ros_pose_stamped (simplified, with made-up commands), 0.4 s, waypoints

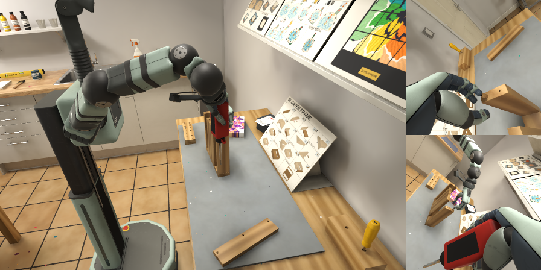R 514 -352 472, 4 14 -99, 34 93 15, 25, tips -17 18 97, 17 51 103, 6 61 105, -12 60 102. L 582 -49 268, 0 0 -100, -54 84 0, 23, tips 13 -23 105, 21 -60 107, 6 -56 105, -8 -34 55. Base. Camera 447 -993 816, 4 85 -53, 99 -8 -7
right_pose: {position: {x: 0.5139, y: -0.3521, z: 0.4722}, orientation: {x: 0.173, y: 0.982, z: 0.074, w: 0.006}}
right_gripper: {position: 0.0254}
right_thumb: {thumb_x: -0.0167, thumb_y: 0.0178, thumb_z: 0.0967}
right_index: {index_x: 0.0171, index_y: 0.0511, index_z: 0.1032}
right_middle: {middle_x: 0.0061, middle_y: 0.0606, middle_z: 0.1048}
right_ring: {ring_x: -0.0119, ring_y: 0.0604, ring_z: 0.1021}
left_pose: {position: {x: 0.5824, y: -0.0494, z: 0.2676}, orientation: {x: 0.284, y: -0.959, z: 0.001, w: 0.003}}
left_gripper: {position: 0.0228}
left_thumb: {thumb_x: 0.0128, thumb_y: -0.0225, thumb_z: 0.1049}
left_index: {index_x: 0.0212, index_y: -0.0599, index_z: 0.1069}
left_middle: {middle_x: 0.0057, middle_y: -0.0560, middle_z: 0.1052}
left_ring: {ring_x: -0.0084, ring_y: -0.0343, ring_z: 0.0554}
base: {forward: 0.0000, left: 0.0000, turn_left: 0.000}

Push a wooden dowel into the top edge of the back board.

right_pose: {position: {x: 0.5126, y: -0.3532, z: 0.4737}, orientation: {x: 0.173, y: 0.982, z: 0.074, w: 0.007}}
right_gripper: {position: 0.0101}
right_thumb: {thumb_x: 0.0077, thumb_y: 0.0637, thumb_z: 0.0791}
right_index: {index_x: 0.0169, index_y: 0.0300, index_z: 0.0920}
right_middle: {middle_x: 0.0051, middle_y: 0.0451, middle_z: 0.0988}
right_ring: {ring_x: -0.0097, ring_y: 0.0507, ring_z: 0.0994}
left_pose: {position: {x: 0.5672, y: -0.0081, z: 0.2939}, orientation: {x: 0.283, y: -0.959, z: -0.002, w: 0.001}}
left_gripper: {position: 0.0189}
left_thumb: {thumb_x: 0.0129, thumb_y: -0.0233, thumb_z: 0.1049}
left_index: {index_x: 0.0200, index_y: -0.0556, index_z: 0.1056}
left_middle: {middle_x: 0.0057, middle_y: -0.0556, middle_z: 0.1052}
left_ring: {ring_x: -0.0083, ring_y: -0.0343, ring_z: 0.0550}
base: {forward: 0.0000, left: -0.0001, turn_left: -0.001}
